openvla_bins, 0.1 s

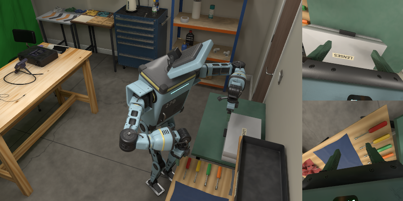R 182 361 1476, 1 78 63, 59 -51 62, 70. L 546 96 1691, 3 78 62, 36 -59 72, 110. Base. Camera 2192, 0 -77 -63

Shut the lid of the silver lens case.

done
